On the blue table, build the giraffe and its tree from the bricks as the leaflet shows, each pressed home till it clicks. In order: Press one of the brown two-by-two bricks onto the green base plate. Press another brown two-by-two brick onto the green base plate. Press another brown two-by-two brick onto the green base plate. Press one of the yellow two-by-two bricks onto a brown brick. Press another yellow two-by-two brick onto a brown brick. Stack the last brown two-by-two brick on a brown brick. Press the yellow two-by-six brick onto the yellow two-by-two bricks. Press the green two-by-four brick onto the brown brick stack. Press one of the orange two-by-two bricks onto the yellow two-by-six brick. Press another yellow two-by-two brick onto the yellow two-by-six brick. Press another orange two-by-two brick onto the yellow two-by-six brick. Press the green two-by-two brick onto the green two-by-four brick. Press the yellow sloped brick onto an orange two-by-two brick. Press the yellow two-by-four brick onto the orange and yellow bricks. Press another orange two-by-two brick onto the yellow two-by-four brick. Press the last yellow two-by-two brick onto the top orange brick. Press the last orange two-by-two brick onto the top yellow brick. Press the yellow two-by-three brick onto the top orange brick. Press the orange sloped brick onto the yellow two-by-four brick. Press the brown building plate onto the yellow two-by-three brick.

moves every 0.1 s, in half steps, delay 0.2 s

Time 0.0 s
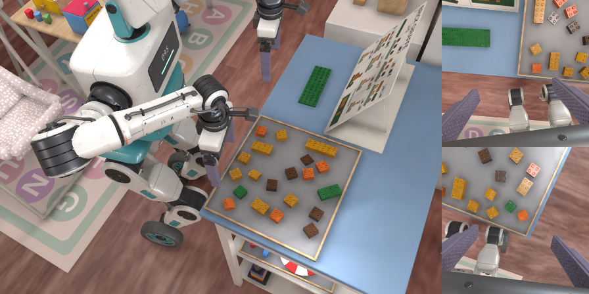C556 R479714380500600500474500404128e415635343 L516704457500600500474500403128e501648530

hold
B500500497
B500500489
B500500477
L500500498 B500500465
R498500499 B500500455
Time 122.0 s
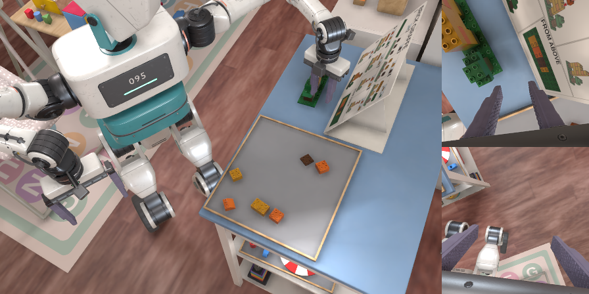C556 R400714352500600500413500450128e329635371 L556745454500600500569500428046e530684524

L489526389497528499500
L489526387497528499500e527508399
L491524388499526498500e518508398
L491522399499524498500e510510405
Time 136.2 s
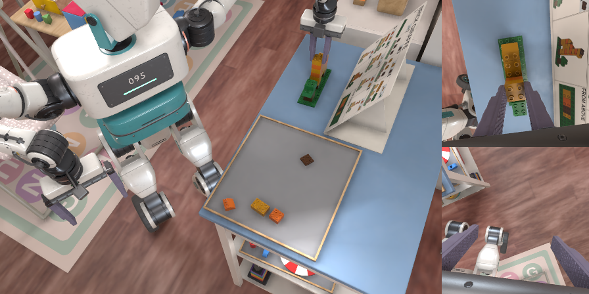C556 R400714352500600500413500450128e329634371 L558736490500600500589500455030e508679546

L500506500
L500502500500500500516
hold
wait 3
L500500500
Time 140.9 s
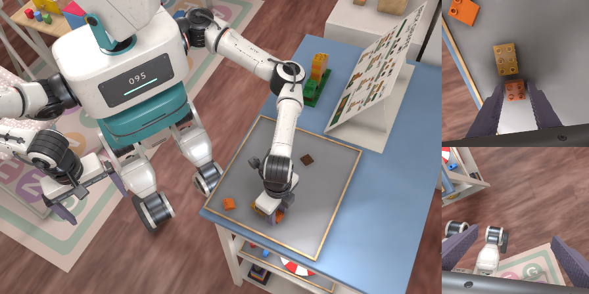C556 R400714352500600500413500450128e328635371 L513764363500600500566500575032e526700437

L500502500500500500490
L500502500500500500490
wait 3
L501488502
L503472508500504500500
L510458528499512498500
L520452555500524500500
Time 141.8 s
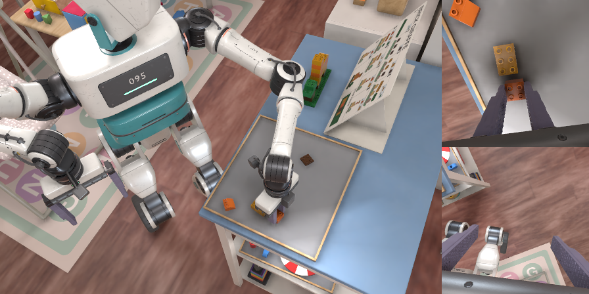C556 R400714352500600500413500450128e328635371 L513763363500600500566500575030e526700437

L530458583501536502500
L537468602501544502500
L538472612502546499500
L539472613502548499500
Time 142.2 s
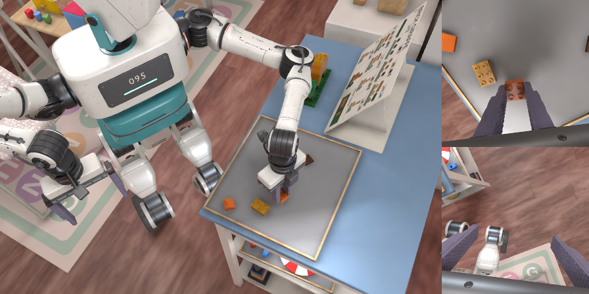C556 R400714352500600500413500450128e328635371 L518753377500600499580501560030e533696447

L539472613503548501500
L539474613503548501500
L539474613503548501500
L541474613503548501500
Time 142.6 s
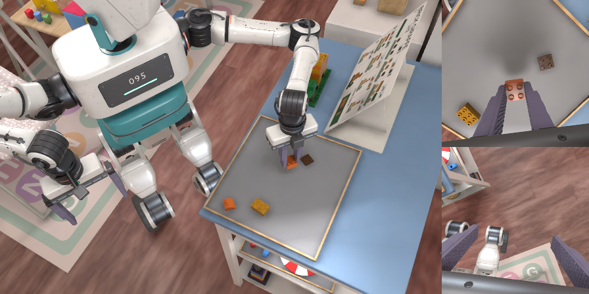C556 R400714352500600500413500450128e328635371 L526747401500600499596500528030e541693471

L541474613503548501500
L539474613502548499500
L538472612502548499500
L540472611503546501500
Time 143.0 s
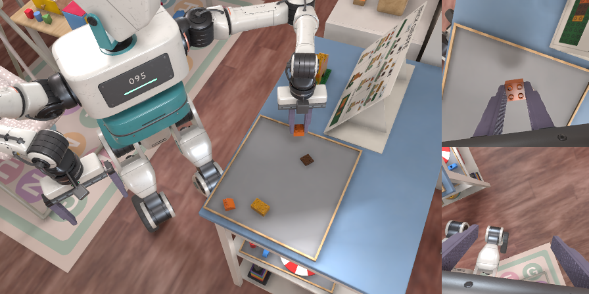C556 R400714352500600500413500450128e328635371 L535742426500600499600500492030e541689497

L540472611503540501500
L538474612502530499500
L538472612502520499500e445488582
L540472611e441490572
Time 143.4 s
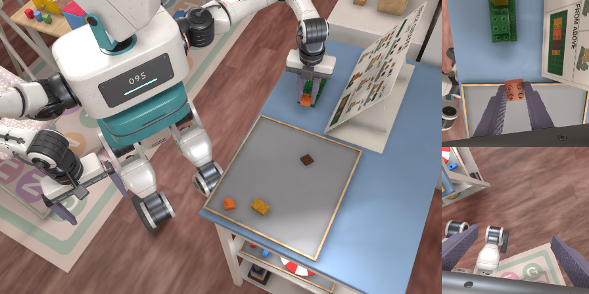C556 R400714352500600500413500450128e328635371 L544736450500600500592500461030e532683521

L540474611e442494564
L538474610502502499500e441484555
L533478597e447472543
L528482577e457460528
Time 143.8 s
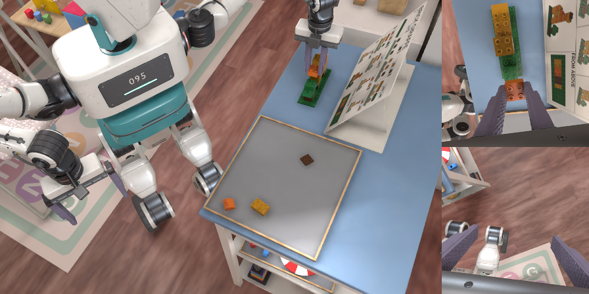C556 R400714352500600500413500450128e328635371 L552729475500600499589500455030e519680538

L520494548
L511508524
L505512509
L501508502
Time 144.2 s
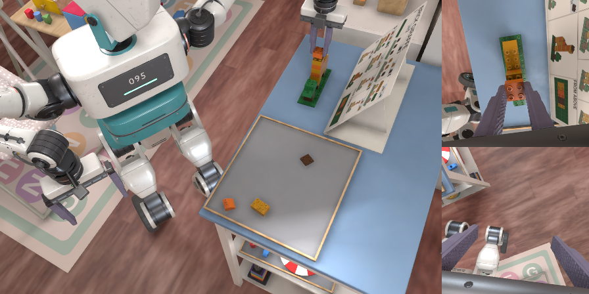C556 R400714352500600500413500450128e328635371 L557727489500600500589500455030e509674545

hold
L500502500
hold
L500500500
hold
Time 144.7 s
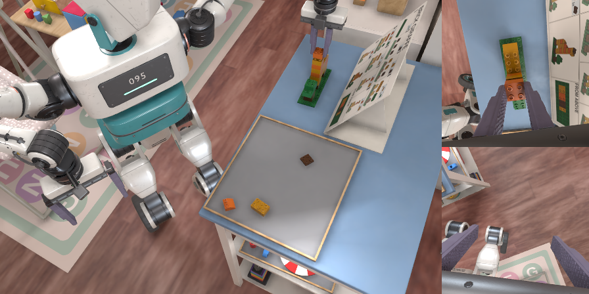C556 R400714352500600500413500450128e328635371 L558729490500600500589500455030e508674545

hold
L500504500
L499508498
L500512500
L500514500
L500514500
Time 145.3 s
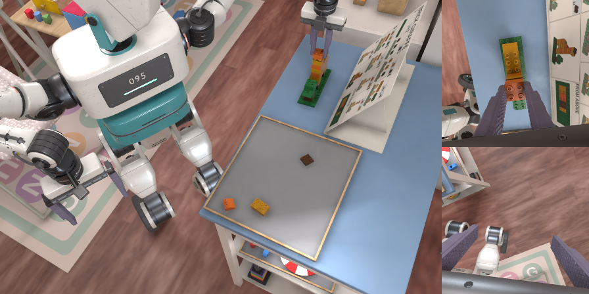C556 R400714352500600500413500450128e328635371 L558730490500600500589500455030e508674545

L498516501
L498516501501500502500
hold
hold
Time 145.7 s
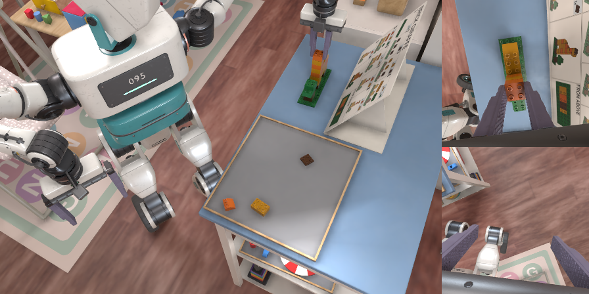C556 R400714352500600500413500450128e328635371 L557731490501600500589499455030e508673546

L500506500
L500502500501500502516
hold
L500500500
hold
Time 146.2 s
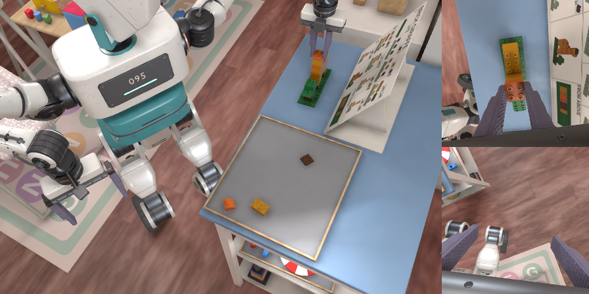C556 R400714352500600500413500450128e328635371 L557731490500600500589500455030e508674545

hold
hold
L500498500
L500488500
L498476494
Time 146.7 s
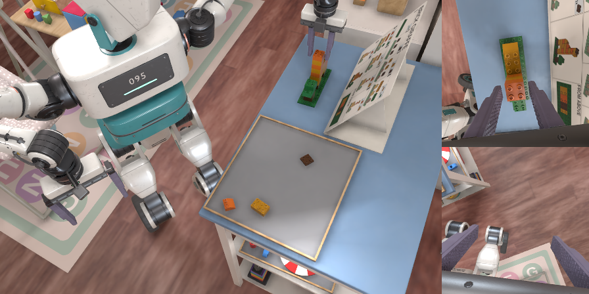C556 R400714352500600500413500450128e328635371 L557731490500600500589500455046e508673545

L489472476500494500500
L479476454500486500500
L466496429500476500500
L457518409500470500500
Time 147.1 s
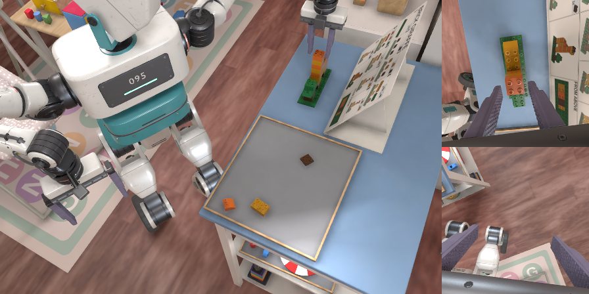C556 R400714353500600500413500450128e328635371 L556727488500600500590500457046e509673544

L453528400500468500500
L452530396498466501500
L452530396498466501500
L452530396498466501500
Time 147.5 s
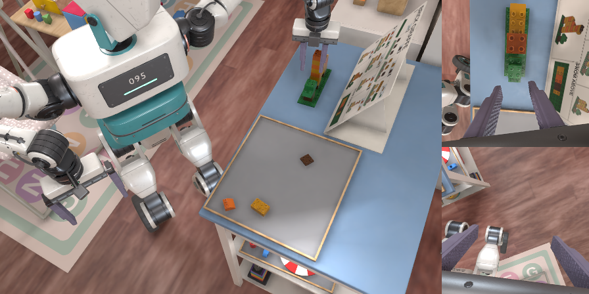C556 R400714352500600500413500450128e329635371 L548729469500600501597500476046e518674537

L452530396498466501500
L452530396497466499500
L452530396500466500500e549548395
L451530394500466500500
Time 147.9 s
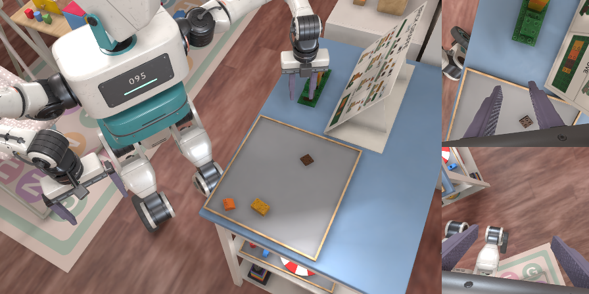C556 R400714352500600500413500450128e329635371 L537736447500600500600500501046e532682520

L451528394498466501500
L450530397498466501500
L452530396497466499500
L452530396497466499500
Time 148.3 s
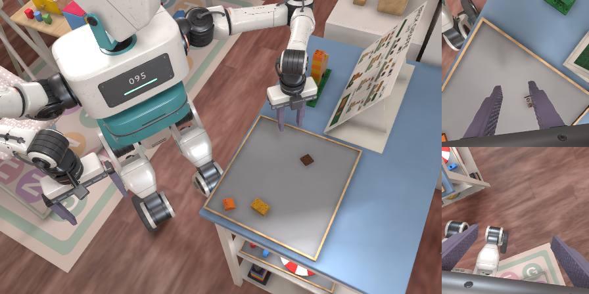C556 R400714352500600500413500450128e329635371 L526742424500600501597500526046e541692495

L450528397498466501500e488510391
L450528397498466501500e481502396
L452528396497466499500e474506399
L452530396498468501500
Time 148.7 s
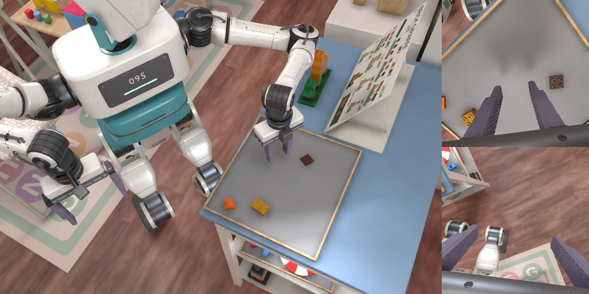C556 R400714352500600500413500450128e329635371 L516749401500600501587500550046e540699470

L457526405498470501500
L464522419497474499500
L475516443497482499500
L484510463498488501500
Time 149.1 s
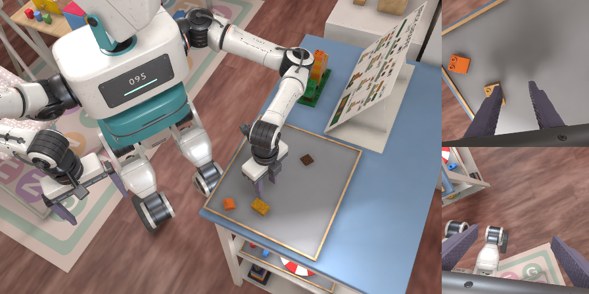C556 R400714352500600500413500450128e329635372 L505755379500600501572499569046e532701448

L494504483
hold
L500500500
hold
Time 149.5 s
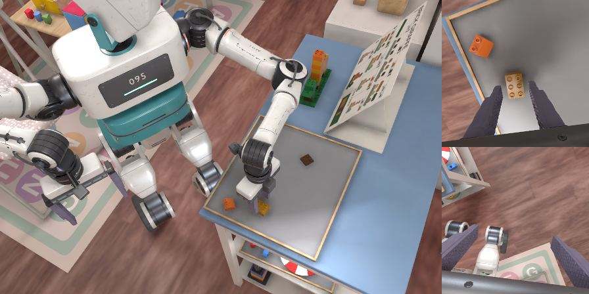C556 R400714352500600500413500450128e329635372 L501757371500600501565500576046e527702440

L500502500
L500514500
L500528500
L500532500
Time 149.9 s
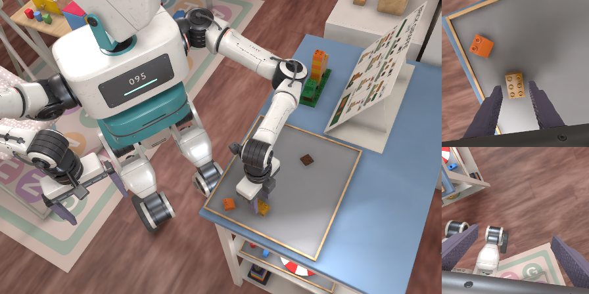C556 R400714352500600500413500450128e328635372 L501758371500600500565500576046e527702440

L500530500500500500460
L500518500500500500460
L500508500500500500460
L500502500500500500466
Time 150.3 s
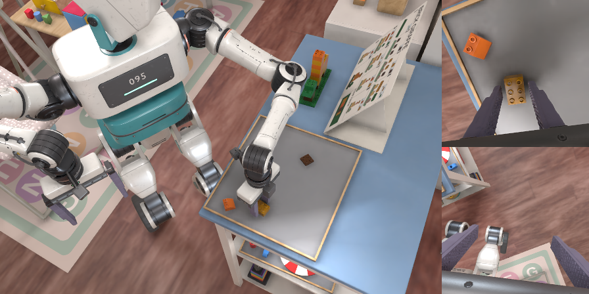C556 R400714352500600500413500450128e328635372 L501764371500600500565500576044e527704440

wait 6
L501488502
L502472506500502500500
L514456527500510500500
L525448552500518500500
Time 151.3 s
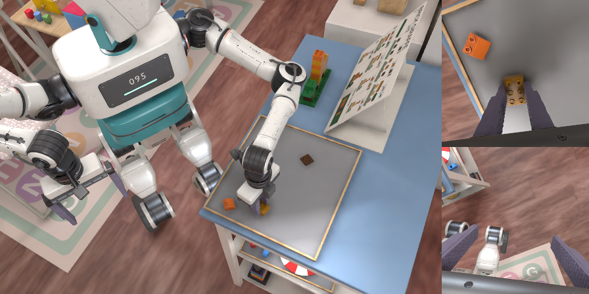C556 R400714352500600500413500450128e328635372 L501764371500600500565500576030e527704441

L538452580500526500500
L546462598500530500500
L551466605503534501500
L549466606503534501500
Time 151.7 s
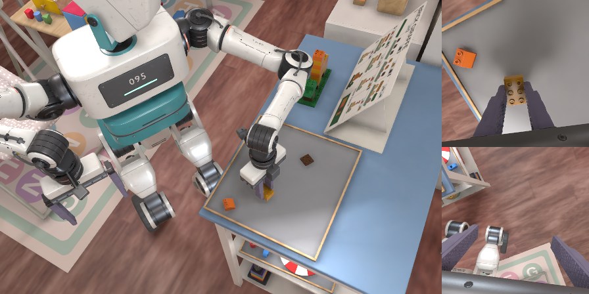C556 R400714352500600500413500450128e328635372 L506754381500600499574500567030e534700450

L549466606502534499500
L550468608502534499500
L550468608503534501500
L549468606503536501500
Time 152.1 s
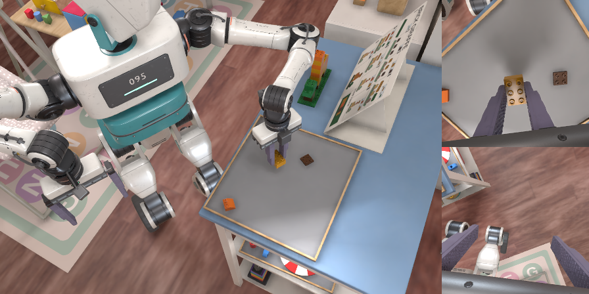C556 R400714352500600500413500450128e328635371 L517746404501600499588500547030e541696474

L551466605503536501500
L551466605502534499500
L551466605502534499500
L549466606502534499500
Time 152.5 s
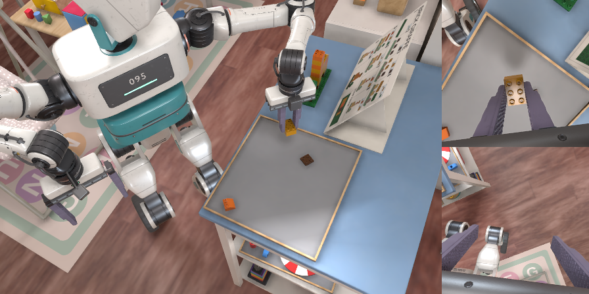C556 R400714352500600500413500450128e328635371 L528739427500600499598500522030e540689500

L549466606502534499500
L549466606502534499500
L550466603502534499500
L550466603502534499500e446484562
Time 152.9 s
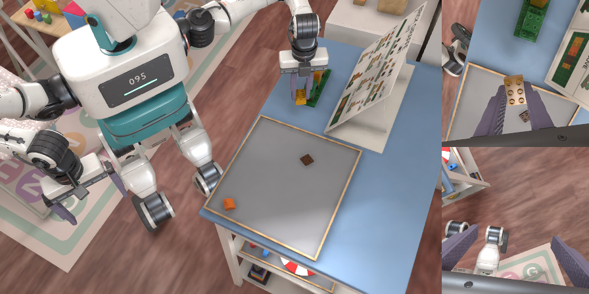C556 R400714352500600500413500450128e328635371 L539731450500600499600500496030e530681523

L548468604502534499500e445478554
L545470601503534501500e444460546
L540478586502530499500e448450534
L531486563501522497500e459462523
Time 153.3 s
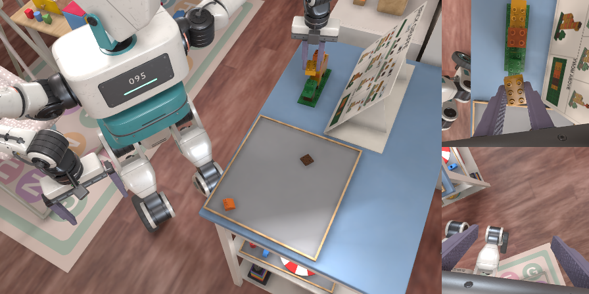C556 R400714352500600500413500450128e328635371 L550724473500600499596500471030e517676538

L520502537502514499500
L511518517
L502520506500502500500
L500510500
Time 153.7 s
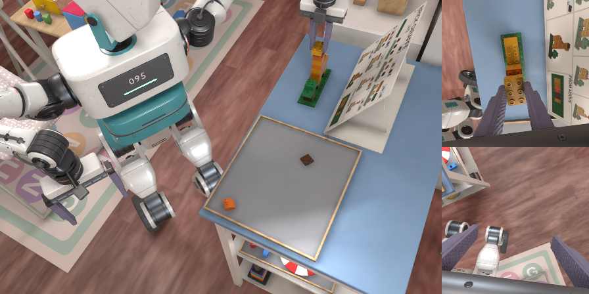C556 R400714353500600500413500450128e328635371 L556721487500600500590500456030e509669544

hold
hold
L500500500
hold
hold
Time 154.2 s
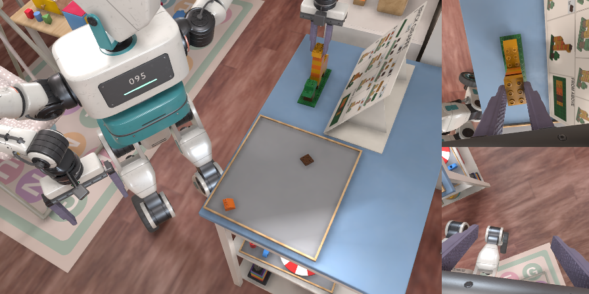C556 R400714352500600500413500450128e328635371 L557724488500600500589500455030e508669544

L500506500
L498510501
L500512500
L502512499
L500512500
L498516501
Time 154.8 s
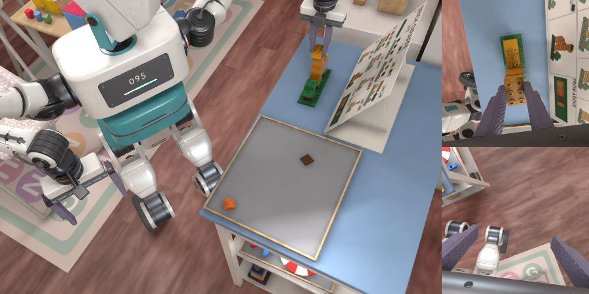C556 R400714352500600500413500450128e328635371 L557725488500600500589500455030e508669544

L498518501501500502500
hold
hold
L500506500
